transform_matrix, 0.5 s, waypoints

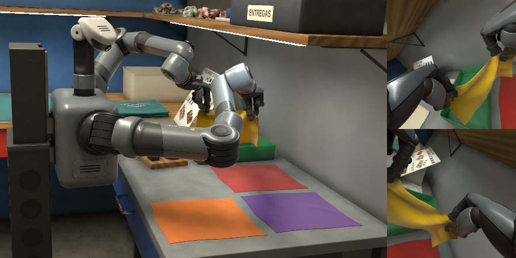R 624 25 196, 30 17 -94, 64 69 33, 0, tips 16 35 124, 24 50 125, 6 49 125, -14 43 57. L 493 134 194, 29 5 -96, -75 -62 -26, 0, tips 14 -45 119, 23 -46 123, 6 -59 121, -14 -43 56. Base. Camera -149 -1466 549, 34 91 -24, 94 -34 5
right matrix: -0.706 0.642 0.299 0.624 0.702 0.691 0.173 0.025 -0.095 0.332 -0.939 0.196; gripper: 0.000; thumb: 0.016 0.035 0.124; index: 0.024 0.050 0.125; middle: 0.006 0.049 0.125; ring: -0.014 0.043 0.057
left matrix: 0.603 -0.745 0.285 0.493 -0.787 -0.615 0.054 0.134 0.135 -0.257 -0.957 0.194; gripper: 0.000; thumb: 0.014 -0.045 0.119; index: 0.023 -0.046 0.123; middle: 0.006 -0.059 0.121; ring: -0.014 -0.043 0.056
base: 0.000 0.000 0.000

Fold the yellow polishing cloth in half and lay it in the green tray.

right matrix: -0.727 0.612 0.313 0.634 0.676 0.717 0.170 0.044 -0.120 0.335 -0.935 0.194; thumb: 0.022 0.071 0.108; index: 0.022 0.031 0.116; middle: 0.006 0.032 0.114; ring: -0.013 0.043 0.056
left matrix: 0.636 -0.710 0.304 0.496 -0.755 -0.653 0.056 0.145 0.159 -0.265 -0.951 0.194; thumb: 0.020 -0.061 0.111; index: 0.023 -0.031 0.116; middle: 0.006 -0.055 0.119; ring: -0.013 -0.043 0.056
